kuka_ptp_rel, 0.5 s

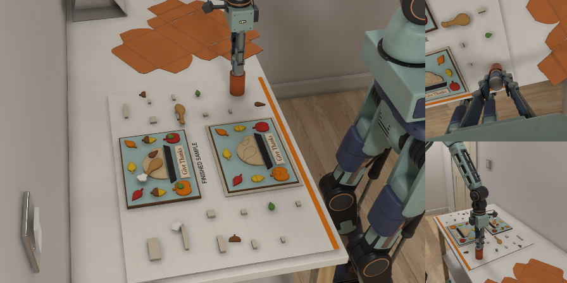R joints 18 40 -24 114 30 32 -62, 381 -267 110, 0 1 -100, 0 -100 -1, 30. Torso joints 440. Base. Camera 711 1060 1018, -14 -74 -66, -98 20 -1

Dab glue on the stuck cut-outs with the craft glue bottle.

PTP_REL {A1 -3.16, A2 -6.27, A3 -3.98, A4 0.05, A5 -4.59, A6 6.12, A7 3.75}
GRIP(25.6)
